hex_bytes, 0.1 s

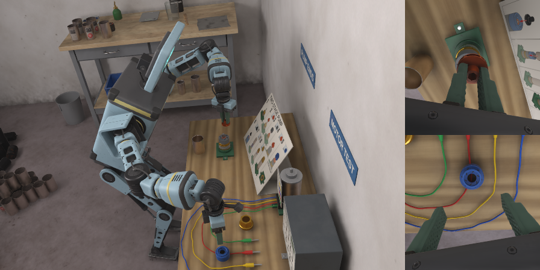R -74 1105 850, -1 100 1, 16 1 -99, 76. L -10 1080 1502, 1 100 1, 84 0 -55, 15. Base. Camera 1256, -7 61 79, 99 12 0

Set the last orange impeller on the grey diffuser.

8008008008008008004F57AF7E98658037E97E2FF1800800800
